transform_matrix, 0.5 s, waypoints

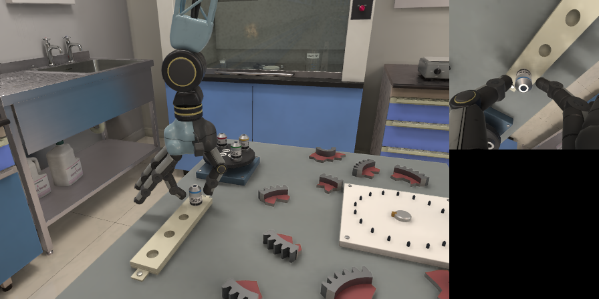R 692 -62 54, 0 -1 -100, 89 45 0, 40, tips 0 -32 176, 30 124 157, 0 31 178, -30 124 157. Camera 463 552 428, 22 -89 -39, -97 -23 -3
matrix: -0.448 0.894 0.002 0.692 0.894 0.448 -0.008 -0.062 -0.008 -0.002 -1.000 0.054; gripper: 0.040; thumb: 0.000 -0.032 0.176; index: 0.030 0.124 0.157; middle: 0.000 0.031 0.178; ring: -0.030 0.124 0.157

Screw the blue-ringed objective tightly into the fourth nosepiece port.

matrix: -0.449 0.894 0.002 0.693 0.894 0.449 -0.008 -0.062 -0.008 -0.002 -1.000 0.054; gripper: 0.010; thumb: 0.000 -0.021 0.174; index: 0.030 0.122 0.159; middle: 0.000 0.014 0.175; ring: -0.030 0.122 0.159
